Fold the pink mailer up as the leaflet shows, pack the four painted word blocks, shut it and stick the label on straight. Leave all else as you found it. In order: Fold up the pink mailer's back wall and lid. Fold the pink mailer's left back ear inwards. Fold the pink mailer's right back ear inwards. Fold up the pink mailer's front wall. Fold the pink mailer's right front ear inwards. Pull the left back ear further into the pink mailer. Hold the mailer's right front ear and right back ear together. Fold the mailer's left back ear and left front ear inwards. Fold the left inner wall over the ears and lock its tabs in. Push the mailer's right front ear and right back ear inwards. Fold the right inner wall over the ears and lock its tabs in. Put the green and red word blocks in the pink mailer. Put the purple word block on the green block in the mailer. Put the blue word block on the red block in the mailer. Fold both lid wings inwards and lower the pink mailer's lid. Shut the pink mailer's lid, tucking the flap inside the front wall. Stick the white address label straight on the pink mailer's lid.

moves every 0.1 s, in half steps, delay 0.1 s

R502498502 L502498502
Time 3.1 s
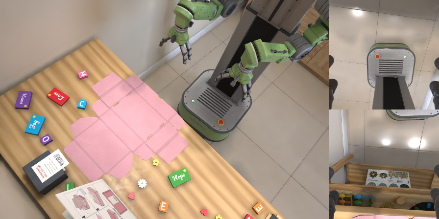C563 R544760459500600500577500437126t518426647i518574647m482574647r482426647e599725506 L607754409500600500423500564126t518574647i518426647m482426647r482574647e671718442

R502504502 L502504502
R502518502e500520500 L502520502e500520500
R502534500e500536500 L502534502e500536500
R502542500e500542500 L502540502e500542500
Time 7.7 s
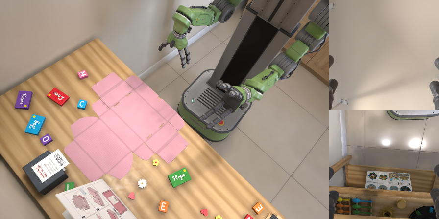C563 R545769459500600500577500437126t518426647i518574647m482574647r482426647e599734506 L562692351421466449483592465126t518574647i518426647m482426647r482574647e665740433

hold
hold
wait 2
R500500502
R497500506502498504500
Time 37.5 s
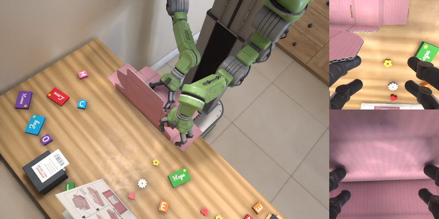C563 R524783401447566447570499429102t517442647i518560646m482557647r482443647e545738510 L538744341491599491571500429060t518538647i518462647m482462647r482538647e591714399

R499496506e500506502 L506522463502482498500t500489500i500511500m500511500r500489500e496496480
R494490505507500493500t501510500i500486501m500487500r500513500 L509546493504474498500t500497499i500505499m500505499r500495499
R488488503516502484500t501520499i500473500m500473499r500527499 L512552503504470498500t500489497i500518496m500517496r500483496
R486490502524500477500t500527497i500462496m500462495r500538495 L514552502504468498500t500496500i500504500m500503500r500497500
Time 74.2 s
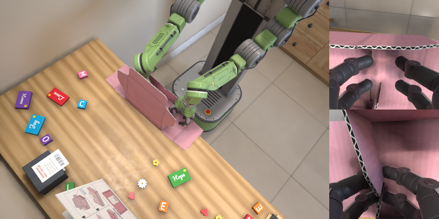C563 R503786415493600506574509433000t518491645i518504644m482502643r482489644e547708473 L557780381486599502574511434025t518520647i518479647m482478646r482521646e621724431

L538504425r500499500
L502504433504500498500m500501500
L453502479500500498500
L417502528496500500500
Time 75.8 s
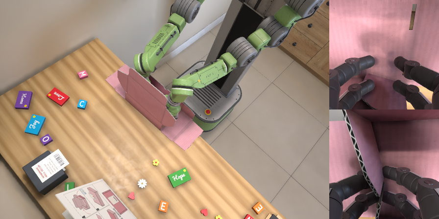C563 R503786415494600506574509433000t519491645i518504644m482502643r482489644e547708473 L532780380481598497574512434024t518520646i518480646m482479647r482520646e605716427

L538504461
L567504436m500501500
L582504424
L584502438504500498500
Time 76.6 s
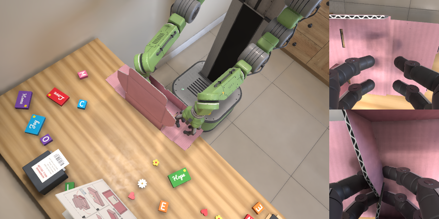C563 R503786415494600506574509433000t519491645i518504644m482502643r482489644e547708473 L558779371485599502574512434024t518520646i518480646m482480647r482520646e620720425

hold
L496504498502500498500
hold
hold
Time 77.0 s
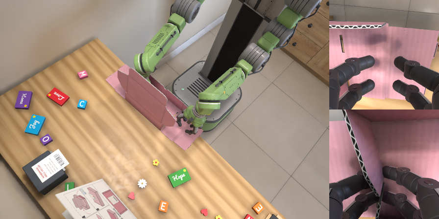C563 R503786415494600506574509433000t519491645i518504644m482502643r482489644e547708473 L559779371486599503574512434024t518520646i518480646m482480647r482520646e619720425

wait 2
L494506497
L491508495
L491508495
L495506494
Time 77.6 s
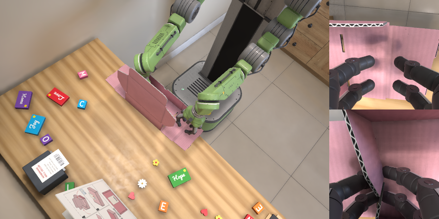C563 R503786415494600506574509433000t519491645i518504644m482502643r482489644e547708473 L558780371486599503574512434024t518520646i518480646m482480647r482520646e619720424

hold
hold
hold
L537508486498500484500
L578512477495500470500
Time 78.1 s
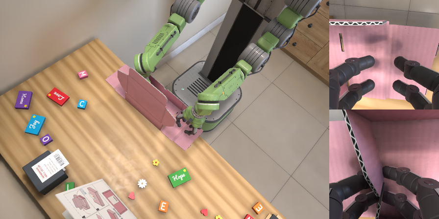C563 R503786415494600506574509433000t519491645i518504644m482502643r482489644e547708473 L558780370487599502574511434024t518520646i518480646m482480647r482520646e619720424

L598510497495500476500
L598506527
L581504559e568540567
L551504579504500500500
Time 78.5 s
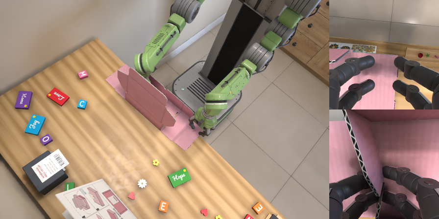C563 R503786414494600506574509433000t519491645i518504644m482502643r482489644e547708473 L579781372499600499575500434024t518520646i518480646m482480647r482520646e630725433

L495506579511500507500
L446508560518500514500
L421508513515500512500
L418504467
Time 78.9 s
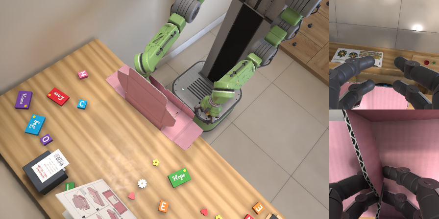C563 R503786415494600506574509433000t518491645i518504644m482502643r482489644e547708473 L574782386492599507574511434024t518520646i518480646m482480647r482520646e631726437

L421502443
L425502440
R504538504 L430502452
L436500465498500502500
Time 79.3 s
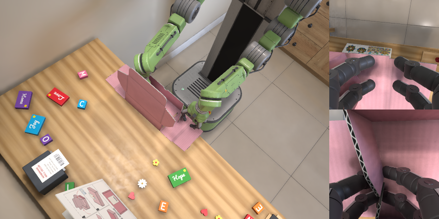C563 R503786414494600506574509433000t519491645i518504644m482502643r482489644e547708473 L560782375492599509574512434024t518520646i518480646m482480647r482520646e618719424

L446502482493500507500
L454502501489498509500
L449504534
L441504561
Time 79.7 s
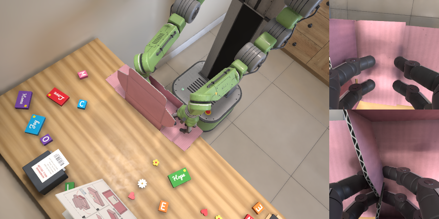C563 R503786414494600506574509433000t519491645i518504644m482502643r482489644e547708473 L551782374488599505574512434023t518520646i518481646m482480647r482520646e613718425

L445502581504500496500i500499501
L463502583507502493500
L482504558507502493500
L495504529i500499500
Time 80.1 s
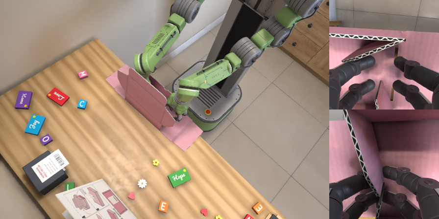C563 R503786414494600506574509433000t519491645i518504644m482502643r482489644e547708473 L542782392491599507574512434024t518520646i518480647m482480647r482520646e610718431

hold
L500504500502500500500
hold
hold
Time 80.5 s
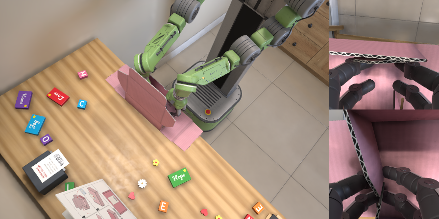C563 R503786414494600506574509433000t519491645i518504644m482502643r482489644e547708473 L542782393491599508574512434024t518520646i518479647m482480647r482520646e610718431

hold
L503502492
L530502466
L561504439i500501500
L578504423
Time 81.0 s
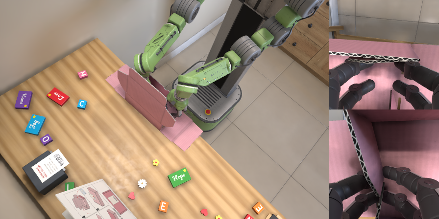C563 R503786414494600506574508433000t519491645i518504644m482502643r482489644e547708473 L546782389491599508574512434025t518520646i518479647m482480647r482520646e614719429

L574502421500500500500
L538498425494500505500
L503496437489498507500
L488496461491498505500
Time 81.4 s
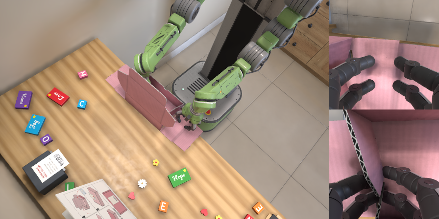C563 R503786414494600506574509433000t519491645i518504644m482502643r482489644e547708473 L558781373488599506574513434024t518520646i518480647m482480647r482520646e618719424

hold
L496500496498500500500
L496502498
hold
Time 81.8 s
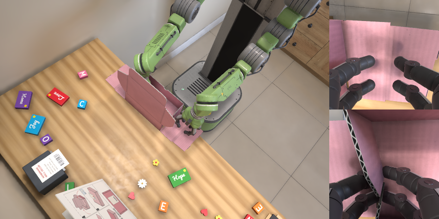C563 R503786414494600506574509433000t519491645i518504644m482502643r482489644e547708473 L557780370487599503574512434024t518520646i518480647m482480647r482520646e618719424

L500504500498500500500t500503500i500497500m500497500r500503500
L521506508486496504500e532538537
L544510517475492507500r500502500e562562569
Re503516506 L557512524469490510500e576570586
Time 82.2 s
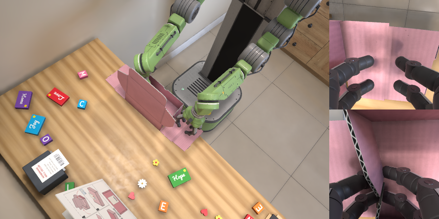C563 R503786414494600506574509433000t519491645i518504644m482502643r482489644e547709473 L560781371485599496575509435029t518523646i518478647m482478647r482523646e625726431

L557512524467488510500
L557514524467488508500
L557514524467488508500
L555514522467490508500
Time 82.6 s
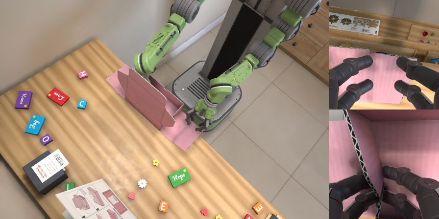C563 R503786414494600506574509433000t519491645i518504644m482502643r482489644e547708473 L573782376479594471580499440030t518523646i518477647m482477647r482523646e641737449

L552518518467490508500
L543524509467490510500
L534532500467490512500
L525540493467494514500
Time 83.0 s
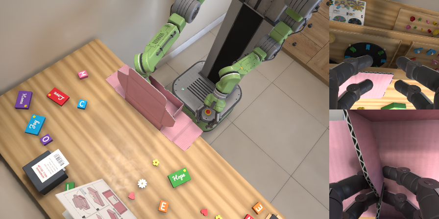C563 R503786414494600506574509433000t519491645i518504644m482502643r482489644e547708473 L583785378476583449584492447030t518523646i518477647m482477647r482523646e655743463

L517544490467498514500
L509546489467504514500
L498544484467508514500
L483534472469516514500
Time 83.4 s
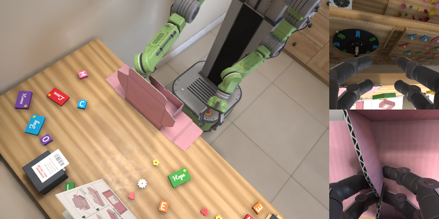C563 R503786414494600506574509433000t519491645i518504644m482502643r482489644e547708473 L587793376469566432585489449030t518523646i518477647m482477647r482523646e663747470

L471514461473522513500
L476480466483528508500
L488452479492534501500
L489436489500538500500
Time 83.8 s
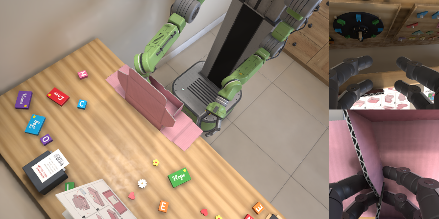C563 R503786414494600506574509433000t519491645i518504644m482502643r482489644e547708473 L583792370453553430577486438030t518523646i518477647m482477647r482523646e662747471

L483438496504538504500t500503500i500497500m500497500r500503500
L476442501511538505500t500508500i500491500m500490500r500509500
L472444501515536504500t500512500i500488499m500484499r500512500
L470448501519534504500m500484499
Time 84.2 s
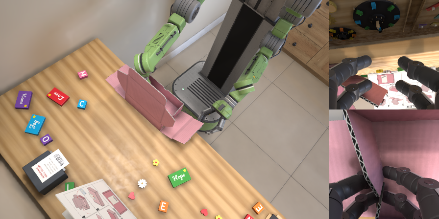C563 R503786414494600506574509433000t519491645i518504644m482502643r482489645e547708473 L579778370433555450555491417045t518531646i518470647m482469646r482530647e659745468

L466454504522532501500i500495500m500488499
L459460513528526499500
L454468521534518496500m500496500
L454478523538510494500m500499500
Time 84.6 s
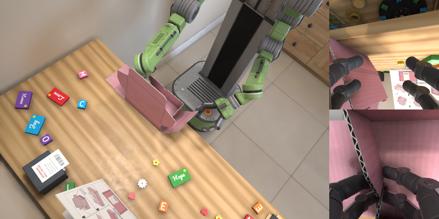C563 R503786414494600506574509433000t519491645i518504644m482502643r482489644e547708473 L572770373426560470541505409055t518536646i518465647m482459646r482535646e653742458

L456484521539506490500m500500501
L459490515539500486500m500502501
L463492508536496484500m500502501
L466494500534492480500m500503501
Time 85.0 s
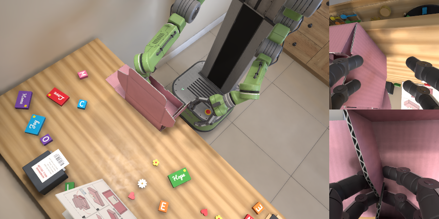C563 R503786414493600506574509433000t519491645i518504644m482502643r482489644e547708473 L564766378431572491540528413055t518536646i518465647m482461646r482535646e646737448

L467494492532490478500m500502501
L466494488530488477500m500502500
L462498488530488477500
L456500489530488477500
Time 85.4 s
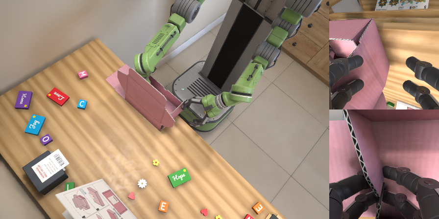C563 R503786414493600506574509433000t519491645i518504644m482502643r482489644e547708473 L559765377442581502551538423054t518536646i518465647m482464647r482535646e637728436

L449500492528488477500i500499500
L445502492528488477500
L445504496526490477500i500497500
L454510503520494484500
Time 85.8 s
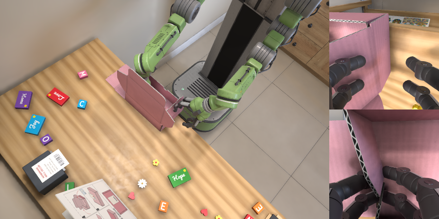C563 R503786414493600506574509433000t519491645i518504644m482502643r482489644e547708473 L550765376455588515563544436050t518536646i518470646m482464647r482535646e624717424

R505536506 L465516512513500492500i500493501
R505524506 L472522517510502497500i500491501
R504510504 L474522519508504497500i500489502
R504508504 Li500488502
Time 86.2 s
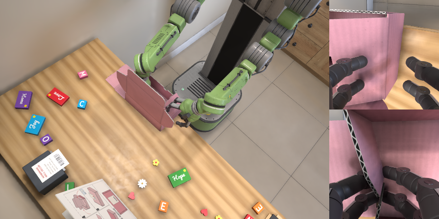C563 R503786414494600506574509433000t518491645i518504644m482501643r482489644e548709474 L543768379460588525566546440050t518536646i518469645m482465647r482535646e618714421

L495506507i500490502
hold
hold
L493510507497502492500i500498500
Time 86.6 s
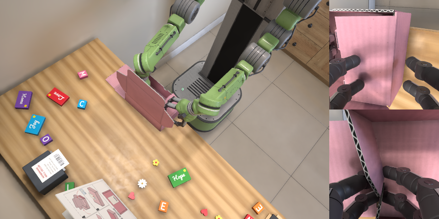C563 R503786414494600505574508433000t518492645i518504645m482502643r482489645e548709475 L542769380461588526565546440060t518536646i518460647m482465647r482535646e618714421

L483516512494504485500i500499500
L482518516492504481500i500501500
L484518516492502479500i500502500
L487518514488502479500i500504500
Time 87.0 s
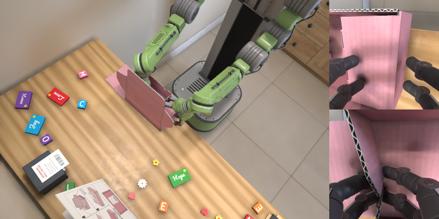C563 R503786414494600505574508433000t518492645i518504645m482502643r482489645e548709475 L539771381471593524568537437060t518536646i518460647m482465646r482535646e612711421

L493516509484500480500i500504499
L495516507480500480500
L495516507479500478500t500498500i500503500m500502500r500497500
L498516504484500482500t500495500i500505500m500505500r500495500
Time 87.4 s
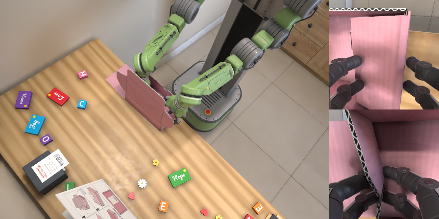C563 R503786414494600505574508433000t518492645i518504645m482502643r482489645e548709475 L538775383485598513572520434056t518536646i518464646m482464646r482535646e606710424

L502518502488500487500t500500501m500500501r500500501
L504520500489500489500t500496499i500506499m500506499r500494499
L504520500489500489500t500495499i500508499m500508499r500491499
L504520498491500489500t500493499i500508499m500510498r500490498
